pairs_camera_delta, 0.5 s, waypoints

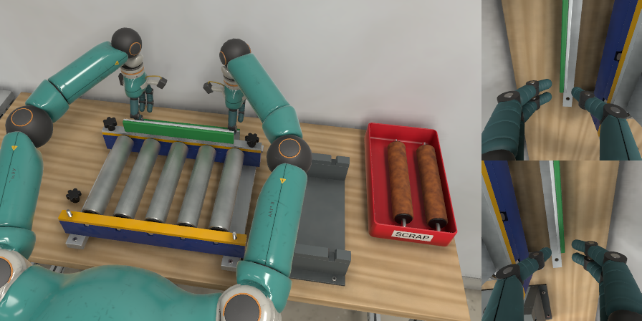R -15 -103 1221, -1 63 78, 16 -77 62, 31, tips 0 -25 146, 12 23 146, -12 23 147. L -276 -134 1246, 0 64 77, -15 76 -63, 30, tips 0 24 145, 12 -23 147, -12 -23 147. Base. Camera 920, 1 -67 -74

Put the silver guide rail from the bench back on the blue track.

R: position x=+1 y=+14 z=+16 grip=-8 thumb thumb_x=+0 thumb_y=+3 thumb_z=+0 index index_x=+0 index_y=-2 index_z=+0 middle middle_x=+0 middle_y=-3 middle_z=+0 | L: position x=+0 y=+15 z=+16 grip=-8 thumb thumb_x=+0 thumb_y=-2 thumb_z=-1 index index_x=+0 index_y=+2 index_z=-1 middle middle_x=+0 middle_y=+2 middle_z=-1 | base forward=+0 left=+0 turn_left=+0.0
